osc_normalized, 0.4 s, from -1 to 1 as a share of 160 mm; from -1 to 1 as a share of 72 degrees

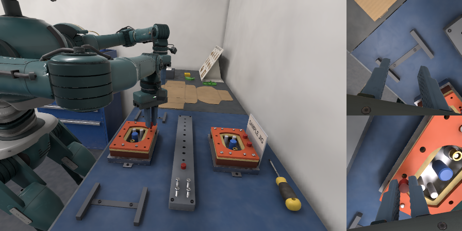R 411 23 891, -1 0 -100, -71 -71 0, 14. L 407 284 976, 0 0 -100, 60 -80 0, 42. Base. Camera 519 -551 1202, -5 90 -43, 100 7 4

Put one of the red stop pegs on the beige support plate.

[0.006, -0.006, -0.066, 0.005, -0.004, -0.007, 1.00, 0.000, 0.000, 0.000, 0.000, 0.000, 0.000, 0.24, 0.000, 0.000, 0.000]
